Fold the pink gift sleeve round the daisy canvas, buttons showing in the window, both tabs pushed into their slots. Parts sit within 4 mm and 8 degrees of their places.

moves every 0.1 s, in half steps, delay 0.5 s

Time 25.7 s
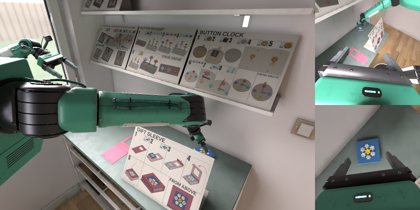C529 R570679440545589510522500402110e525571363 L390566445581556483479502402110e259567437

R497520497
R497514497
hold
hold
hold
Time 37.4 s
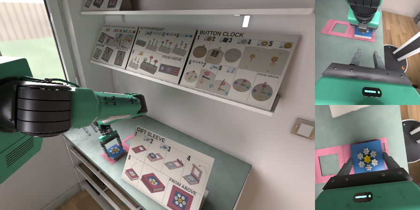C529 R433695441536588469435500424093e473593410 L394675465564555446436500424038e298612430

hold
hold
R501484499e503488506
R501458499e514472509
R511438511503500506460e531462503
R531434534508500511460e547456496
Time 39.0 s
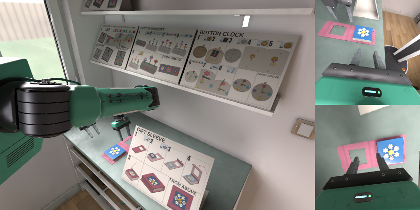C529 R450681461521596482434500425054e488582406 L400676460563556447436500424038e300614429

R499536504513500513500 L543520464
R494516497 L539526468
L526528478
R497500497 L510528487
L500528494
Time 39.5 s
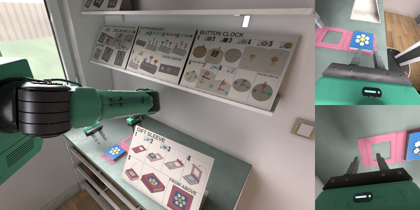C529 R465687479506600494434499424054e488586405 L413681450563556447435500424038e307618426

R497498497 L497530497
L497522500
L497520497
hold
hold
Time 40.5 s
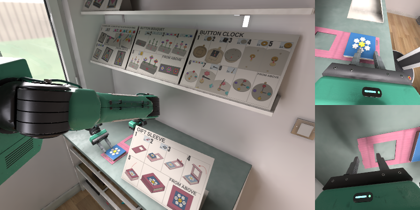C529 R465692479500600500435500424054e488590403 L423691443564554446436500424038e318622422

hold
hold
R499498499e494488508
R497498497e493472518
Re488464525
R499500499e483464528
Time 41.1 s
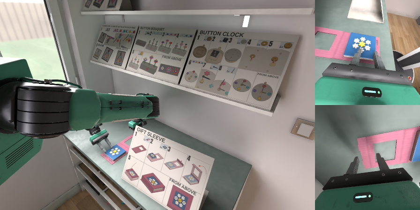C529 R465692480500600500435500424054e488590403 L422691443564554446436500424038e318622422

R499500499e481464524
R500498497e480466525
Re477468525
R500498497e474470525
R500500497e471474525
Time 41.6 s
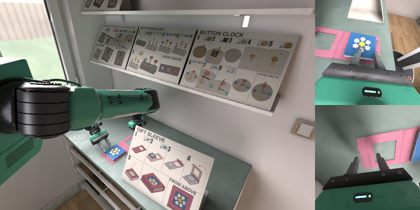C529 R465692480500600500435500424054e488585406 L423691443564554446436500424038e318622422

Re470478524
hold
hold
hold
hold
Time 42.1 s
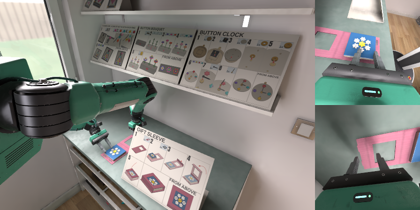C529 R465692479500600500435500424054e483574412 L422691443564554446436500424038e318622422

R497518503 L494514497
R497534506499500501500
R496534504e483556491
R500520503500500500493e492542491
R503510500e496526493
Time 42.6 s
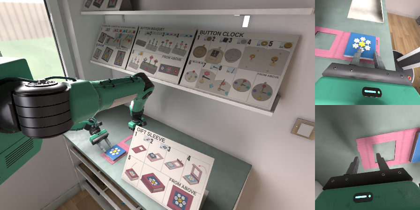C529 R465692480500600500435500424054e480571415 L422691443564554446436500424038e318622422

R504508501e496522493
R503504500e499520496 L496514499
R503500500e503514494
R503492500496500504500
R500486500493500507500
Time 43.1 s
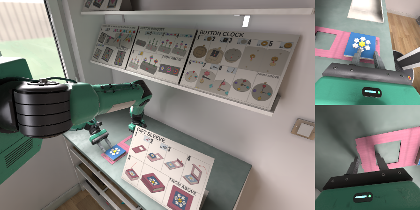C529 R465698481500600500435500424047e478579414 L422691443564555446436500424038e318622422

R500486500494500506500
hold
hold
R501496501500500500495
hold
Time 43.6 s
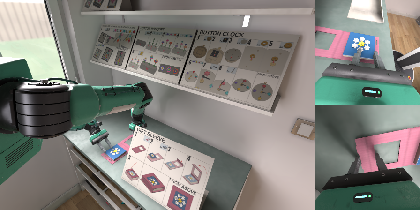C529 R465697481498600497435497424048e479581413 L422691443564554446436500424038e318622422

hold
hold
R500498497503500497497
R499500496513500487500e513492496
R497502494523500480500e523486492
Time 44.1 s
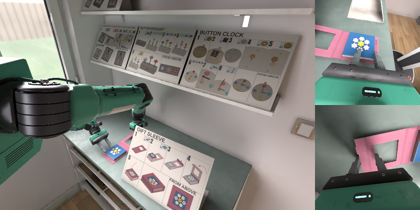C529 R465696481496600495435494424045e479581412 L422691443564555446436500424038e318622422

R496500493529500478500e524484490
R496500493527500476490e516494493
R494498491527500476500e511500494
R493494493527500476500e509504492
R493494493527498476500e506512492
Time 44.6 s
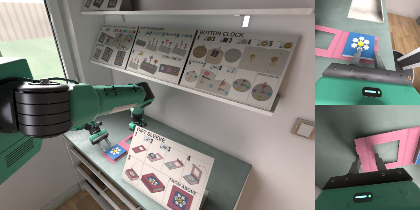C529 R465696481502600502435503424045e480580412 L422691443564555446436500424038e318622422

R494494491526498478500e506522489
R494494491526498478490e506530486
R493496493526498478500e502536484
R493496493526500478500e492538489
R493496493524500479500e485530496
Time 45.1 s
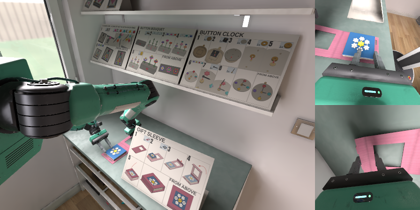C529 R465695481525593528439538430043e486577410 L422691443564555446436500424038e318622422

R494496494516498487500e487514501
R494494494503498497506
R489488489487498510500
R486484483474500519500
R499476496470500524500
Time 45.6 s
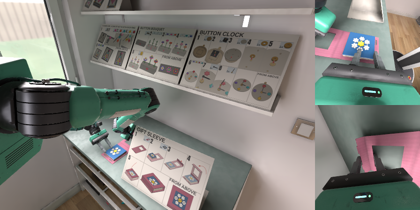C529 R464693480544575550451567444038e486584407 L422691443564555446436500424038e318622422

R510474510469500525460
R522484526470500524460
R528498534471500525460
R531506537471498525477
R531512534471498525500
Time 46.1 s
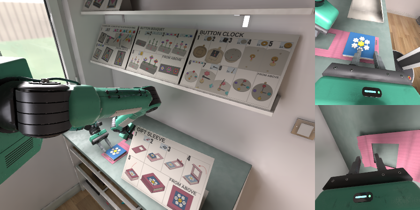C529 R462691477540580545448560439044e488582406 L422691443564555446436500424038e318622422

R522522523471500525500
R511532511471500525500
R501534501476498521500
R496532493483498514500
R496518493491500506500
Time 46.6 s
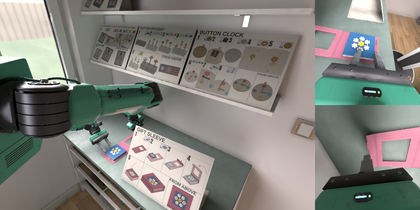C529 R469689485519596521438528427000e490578407 L422691443564555446436500424038e318622422

hold
R499498499500500500500
hold
hold
R496500490
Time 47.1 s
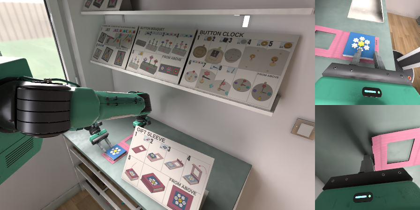C529 R471697487500600500435500424000e478590409 L422691443564555446436500424038e318622422

R493498482501500499500
R495482483
R494462489
R490444484e538456499
R485432479e544444496
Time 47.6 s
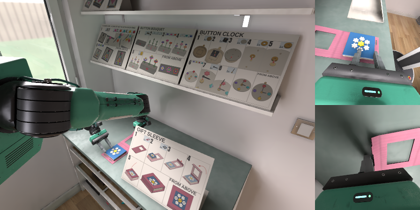C529 R471698486500600499435499424000e478591409 L422691443564555446436500424038e318622422

R478420469e548440492
R471414459e550440485
R467420454497500503500e543448484
R464432451496500504500e533458485
R460444447493498504500
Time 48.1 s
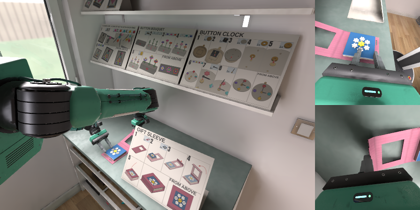C529 R469689483501600500435501424000e486584407 L423691443564554446436500424038e318622422

R457450444491498506500
R456462440491500506500
R453470437491500506500
R449482433490500507500e509490494
R444492431493500507500
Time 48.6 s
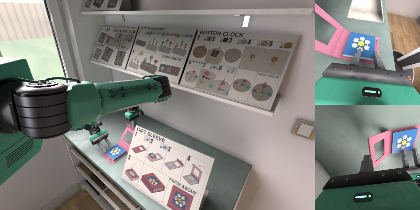C529 R461669472499600499435499424000e499568402 L422691443564555446436500424038e318622422

R444508431493500504500
R446520433494500503500
R451532439
R461538449501500499500e486522508
R469542460506500494500e481520512
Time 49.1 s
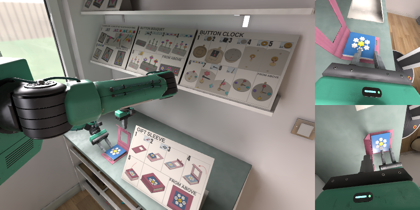C529 R448660456493600493435490425000e505562398 L422691443564555446436500424038e318622422

R476548470509500492500e480522514 L494512500
R483550477510500490500e480524514 L491504508
R488546481513500490500e481520512 L484494518
R492532489510500493500e486518508 L469484525
R496514493 L457474528500502503500
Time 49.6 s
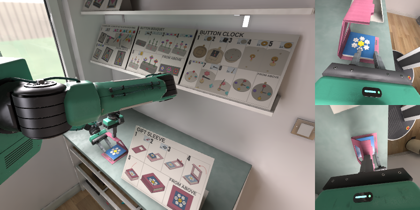C529 R434666441493599492435489425000e504565398 L422691443564555446436500424038e318622422

R496504496 L456462518496502504500
R496504496 L469452505493500507518
R494514491 L485448490490500510500
R492522489 L499450479486500511500
R490526487 L515466469486500511500
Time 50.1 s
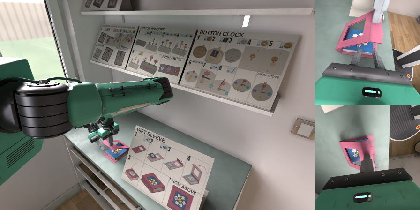C529 R430676436500600500435500424000e500570401 L418689448563556446436500424038e316621424

R490524490 L529484464489500508500
R493520493 L534500461
R496514493 L532510464501500499500
R499508496 L523512472
L516508482
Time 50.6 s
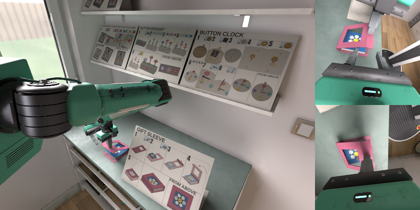C529 R429679434500600500435500424000e499572401 L413677447559556441436488424056e308617428

L507502490
hold
hold
hold
hold
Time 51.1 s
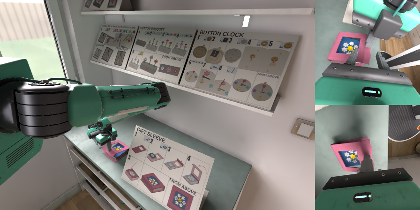C529 R428683433500600500435500424000e498576401 L421678438557556440436484425056e311618426

L508510500504500496500
L518522502510500490500
L511524497513500487500
R501498501 L499516493513500490500
R514492520499500499500 L492508491509500494500
R531486540499498499500 L492500491503500497496
R539494549e503484503 L496498499
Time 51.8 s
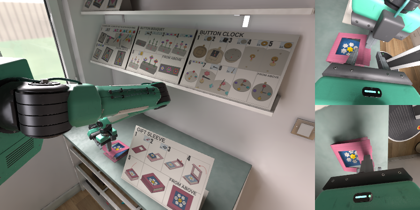C529 R428683433500600500435500424000e498576401 L422679438558556441436486424056e313619426

R538508547 L503498503500500500493
R526528536 L504498504
R515542521 L504500504500500500490
R507542507 L506500506496498504500
R503530503 L506500506491498508490
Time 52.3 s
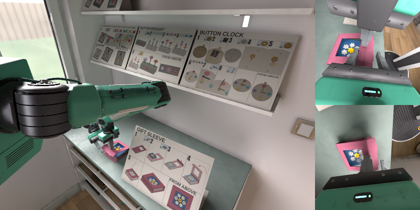C529 R431682438500600500435500424000e499574401 L423683436562556445435497424052e311622423

R500522500 L506498506484500513500
R499514499 L504500504480500517500
R499510499 L503500503483500517500
R499510499 L500498500486500514500
R499512499
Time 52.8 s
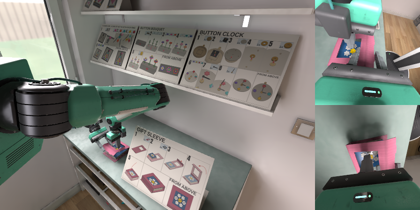C529 R438690446500600499436500424000e497577402 L424683438562555445435496424047e314621424

R499512499
hold
hold
L497502494501496501510
L494500491504494499505
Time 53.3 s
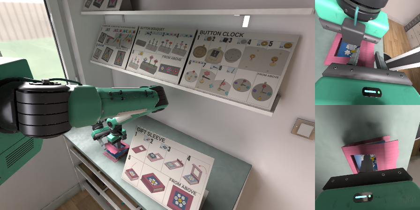C529 R439694446500600500436500424000e496580402 L425682440556554437437479425048e322618426

L490498490506496497500
L487498490503498497500
L487502490
L492502494
L494500497
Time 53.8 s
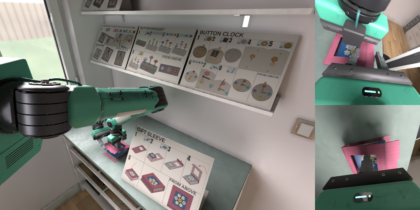C529 R439694446501600499436500424000e495580402 L425682439556554438438478425058e321618425

hold
hold
hold
L497494503489500508500
L499490504480500517500
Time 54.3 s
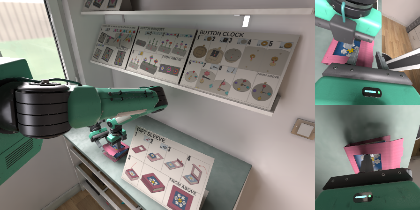C529 R439694446501600499436500424000e495580402 L423682437559555440439481423053e316620424

L500492506484500513500
L501500504496500504493
L501502504501500499500
L501502504504500496492
L501502504506500497500
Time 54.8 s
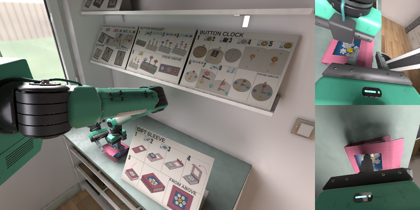C529 R439694446501600499436500424000e495580402 L423682437557554438440477424053e317620425

L500500503506500497500
hold
L499500499
hold
hold
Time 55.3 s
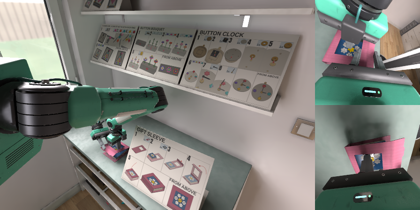C529 R439694446501600499436500424000e495580402 L424682438555553436441471425038e321618426

hold
hold
hold
L497500500
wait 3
L499500501504500496496
L499502501509500494492
L499502501511500492500
L500502500513500490495
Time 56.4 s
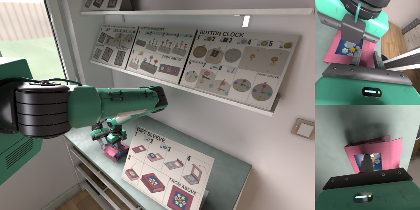C529 R439694446500600499436500424000e495580402 L424682439556554437440473424038e320618426

L500502500510500493500
L501500501504500496494
L501498504500500500500
L501498501496500501492
L501496501493500504500
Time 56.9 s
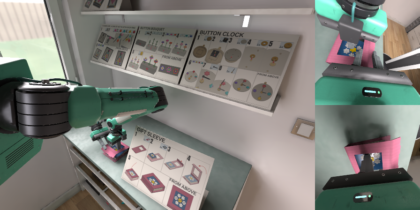C529 R439694446501600499436500424000e495580402 L424683439559555440439481423028e319619425

L500496500493500504500
L500498500496500504500
hold
hold
L499498499501500499490
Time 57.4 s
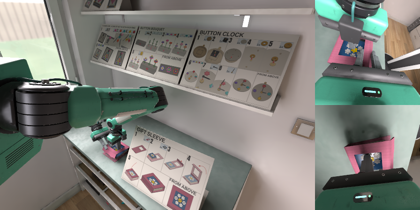C529 R439694446501600499436500424000e495580402 L425683440559555441439482423023e319620425

hold
hold
hold
hold
hold
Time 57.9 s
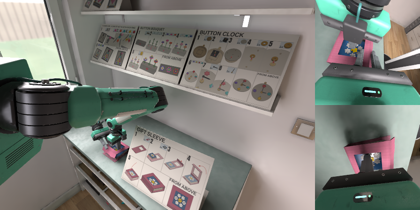C529 R439694446501600499436500424000e495580402 L425683440558555439440478423023e321619425

L500498497494500503510
L500498494490498507516
L500496492487498510500
L500498492484500513504
L502500490483500514500
L503500489486500511500
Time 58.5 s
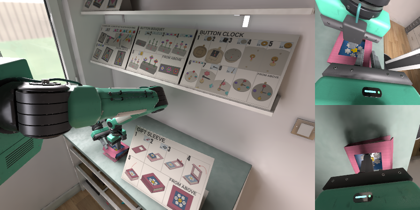C529 R439694446501600499436500424000e495580402 L425683440557554438440477424023e321619425

L500502489490500507500
L499502487493500504500
L499502490
hold
hold
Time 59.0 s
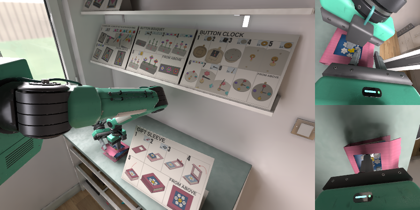C529 R439694446500600499436500424000e495580402 L426683438552552432443462427042e326618426

L499498499
hold
hold
L499502499511502492500
L497504500521502485495
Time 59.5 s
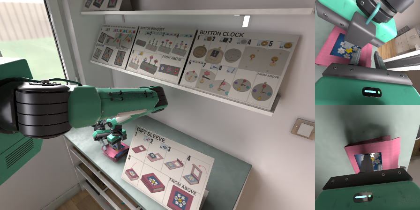C529 R439694446501600499436500424000e495580402 L426683436551550430445457429042e328618425

L497504500521500485500
L497504503516500487494
L501504504513500490500
L501502504511500492492
L501502504509500492500
L500500503506500494493
L501498504
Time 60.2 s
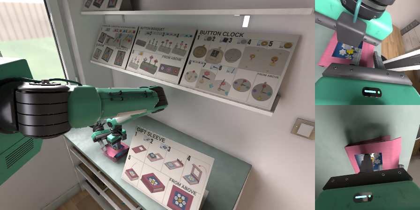C529 R439694446501600499436500424000e495580402 L426684436556554437441472424033e323619425

L501498504501500499490
L500498503501500499490
L499498501500500500490
hold
hold
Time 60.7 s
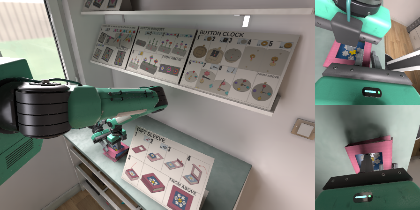C529 R439694446500600499436500424000e495580402 L427685437559555441439482423024e320620424

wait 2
L497500500501500499510
L497500500501500499503
hold
L493498501
L489498503501500499500
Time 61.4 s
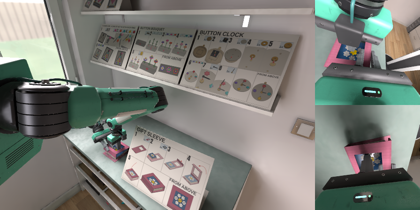C529 R439694446500600499436500424000e495580402 L427685438559555440439482423020e321620424

L483500505504498499500
L482500507506498497500
L483502505507500496500
L487506504509500494490
L490508501509500494490
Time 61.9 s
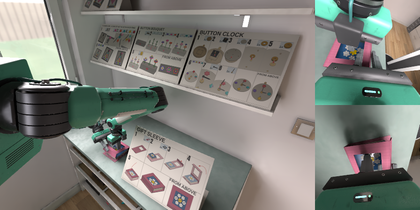C529 R438694446500600500436500424000e495580402 L427685438559555441439482423025e321620424

L490508501509498494490
L490508501509498494500
L490508501509498494500
L491506503507498496500
L491504503
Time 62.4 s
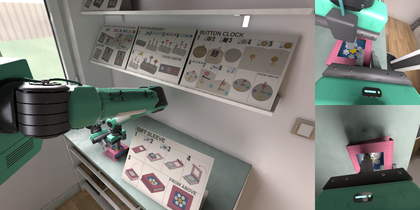C529 R438694447500600500436500424000e495580402 L425686438561555444438489422021e317621423

hold
hold
R501510496 L496500501500500500510
R500510497 L497500500500500500512
R499510499 L497498497497500503500
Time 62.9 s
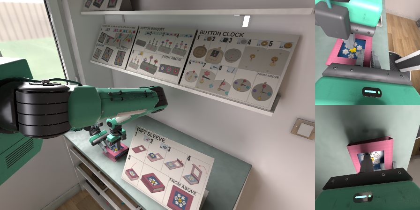C529 R438694447500600500436500424000e495580402 L425688438564555447438497422020e315623421

L494498494494502506500
L494496497494502506500
L494496500496500504497
L491494503499500501509
L489494506
L490496507500500500500
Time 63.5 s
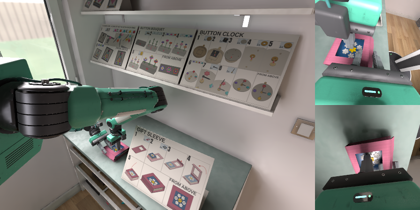C529 R438694447501600500436500424000e495580402 L424688438563555446437496422033e315623422

L491498506
hold
hold
hold
L499500501503500497495
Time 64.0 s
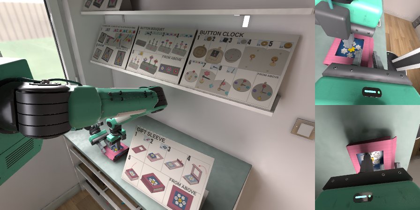C529 R438694447500600500435500424000e495580402 L423687438562556444437492423032e315622422

L500502503507500496493
L501502501507500496500
L501500501503500497490
L501498501500500500490
L501498501
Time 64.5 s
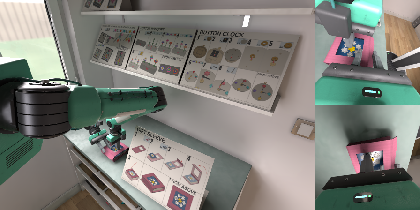C529 R438694447500600500435500424000e495580402 L423687438561555444437492423032e315622423

hold
hold
L500498500500500500490
L499500499
hold
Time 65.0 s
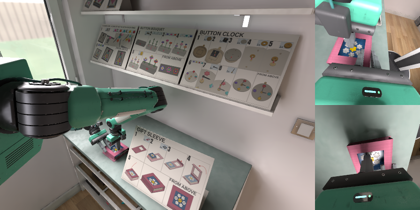C529 R438694447500600500435500424000e495580402 L423688439563556446436496423021e315622422

L497502497501500499500
L497502497501500499500
L497502497501500499500
hold
hold
